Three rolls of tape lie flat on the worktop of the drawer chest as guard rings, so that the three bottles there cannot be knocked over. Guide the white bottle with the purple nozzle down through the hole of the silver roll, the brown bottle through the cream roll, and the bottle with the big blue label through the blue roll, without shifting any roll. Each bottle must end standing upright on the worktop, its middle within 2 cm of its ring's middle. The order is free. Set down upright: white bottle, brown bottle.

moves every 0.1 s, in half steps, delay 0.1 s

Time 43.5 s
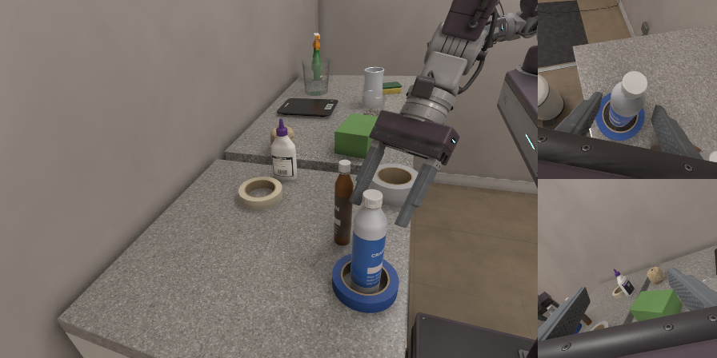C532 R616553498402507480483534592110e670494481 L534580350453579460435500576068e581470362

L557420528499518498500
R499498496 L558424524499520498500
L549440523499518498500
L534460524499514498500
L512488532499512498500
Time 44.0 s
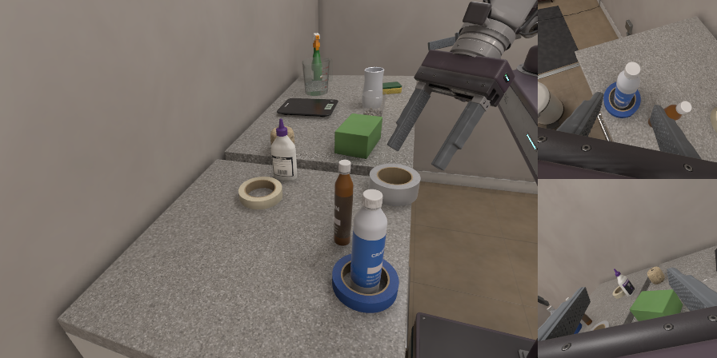C532 R617553498402507480483534592110e670494481 L548562358447579468448500586068e604459347

L488512543499514498500
L464536553500518500500
L449552559500520500500
L444560557502520499500
L446560550502518499500
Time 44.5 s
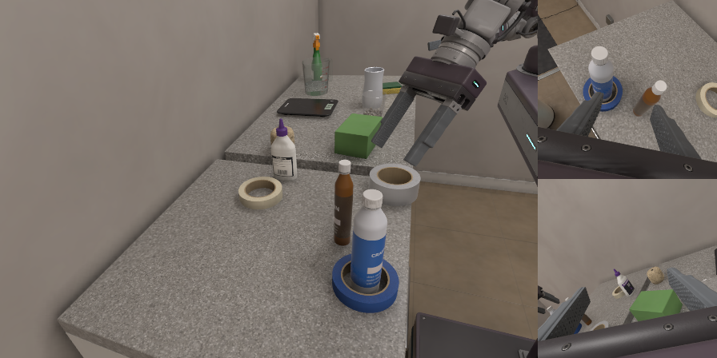C532 R617553498402507480483534592110e670494481 L541569371443579475462501592068e600461355

L458548537503512501500
L472532523503508501500
L485514512
hold
hold
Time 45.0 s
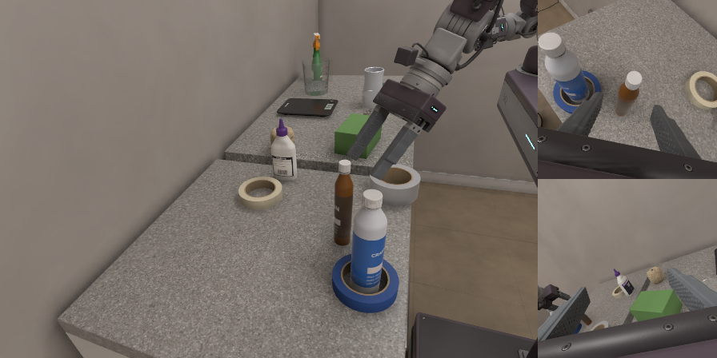C532 R616553498402507480483534592110e670494481 L533578378442579481469500595068e590468367

hold
L492512495
L480526492
L468542488
L461550486
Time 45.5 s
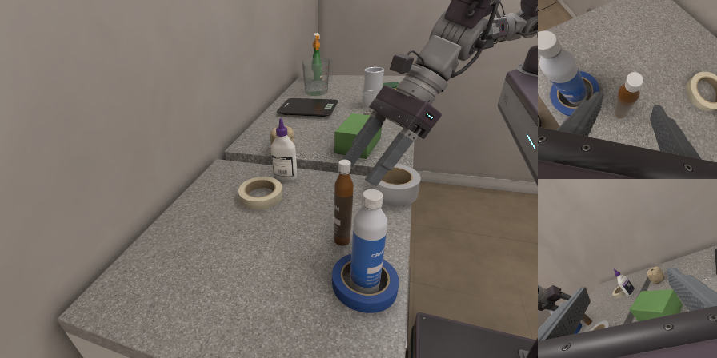C532 R617553498402507480483534592110e670494481 L531582377441579481469500595068e588470368

L463550486
L467542486500500500478
L475532490
L482524492
L492512495
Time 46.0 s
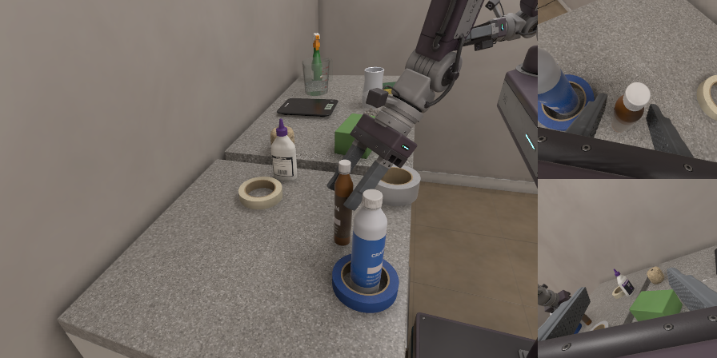C532 R616553498402507480483534592110e670494481 L523593375442579480469501595046e577478373

hold
hold
L499500498500500500460
L499500498500500500460
L499500498500500500490
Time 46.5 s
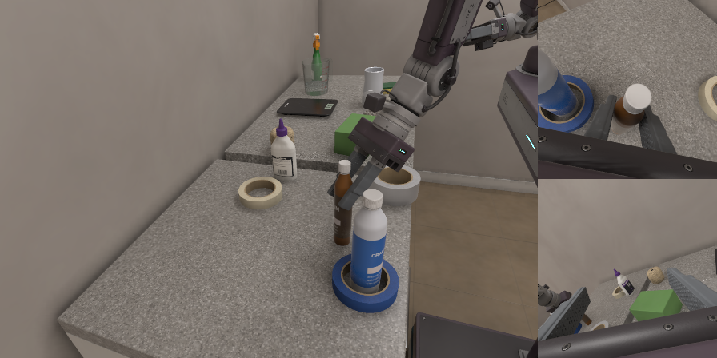C532 R616553498402507480483534592110e670494481 L522594374442579480469501595032e575480373

L499500498500500500490
L499498498500500500490
L499484498
L499468498
L501454497
L501450497
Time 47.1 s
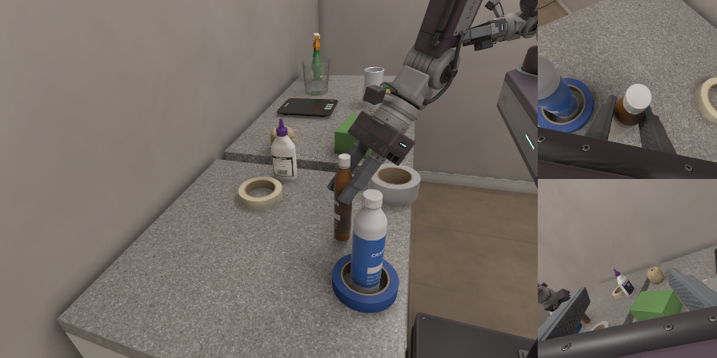C532 R616553498402507480483534592110e670494481 L522590374442579481469501595032e577477372

L501464497
hold
hold
L497500499
L497498499
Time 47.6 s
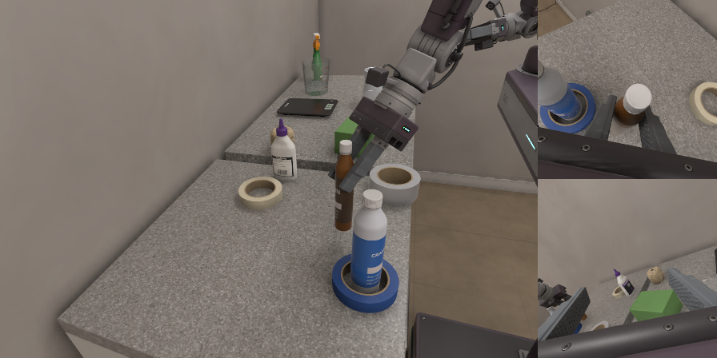C532 R616553498402507480483534592110e670494481 L522584374442579480469501595032e581473368

L496488499
L490478508
L473472527500504500500
L455474546500508500500
L438480563500516500500
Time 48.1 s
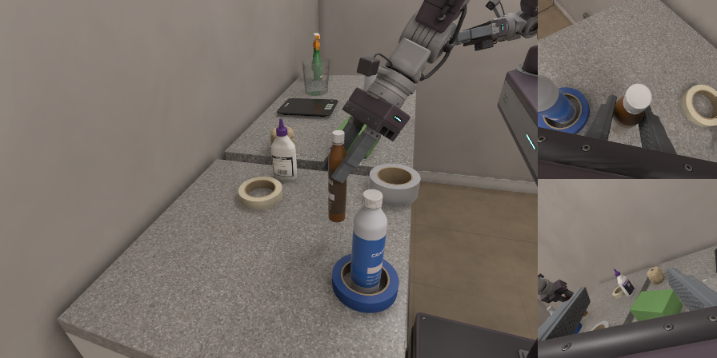C532 R617553498402507480483534592110e670494481 L518580378441579481471501596032e582472367

L427484575501522502500
L421486582503526501500
L422486584503528501500
L423486581503530501500
L426486578501530502500
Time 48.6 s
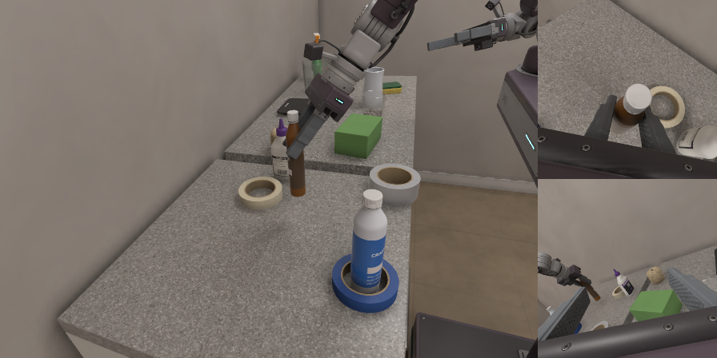C532 R616553498402507480483534592110e670494481 L499576399439579494491501600032e575478371

L431490574501528502500
L436494570503524501500
L440506562503520501500
L447518553503516503500
L463534539501510504500
